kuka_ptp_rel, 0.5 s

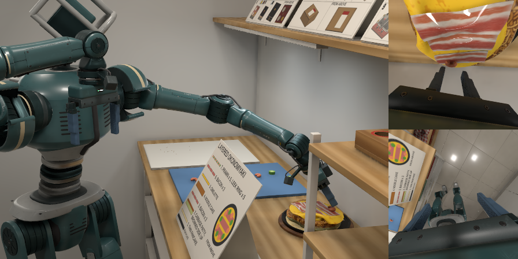R joints 127 43 -92 118 -55 97 -103, 324 -141 398, 0 0 -100, 0 -100 0, 110. L joints 71 51 -85 52 -120 52 49, 631 540 94, 43 34 -84, -58 81 3, 39. Torso joints 486. Base. Camera 1221 -893 711, -60 76 -25, 78 62 0

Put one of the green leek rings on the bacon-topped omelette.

R: PTP_REL {A1 -0.04, A2 -0.02, A3 -0.03, A4 -0.06, A5 -0.03, A6 0.00, A7 -0.05}
L: PTP_REL {A1 0.21, A2 11.29, A3 -3.85, A4 7.41, A5 3.33, A6 0.01, A7 -36.65}
